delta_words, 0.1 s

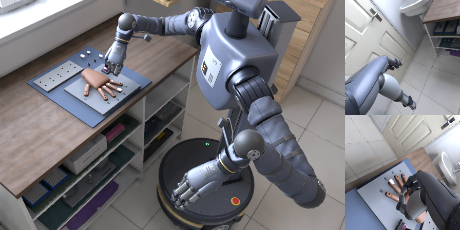R -159 946 1125, -11 99 6, -29 3 -96, 0, tips 18 34 106, 19 54 108, 7 44 64, -10 42 57, -22 41 52. L 131 800 472, 0 100 0, 95 0 31, 96, tips 15 12 123, 21 -106 124, 4 -106 125, -13 -107 122, -28 -104 102. Base. Camera 1032, 6 73 69, 100 -8 0

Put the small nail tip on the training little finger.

R right 8 down 26 near 8 ccw 1 open 1t500503498i500497498m500500500r500500500l501500500 L right 0 B500500500
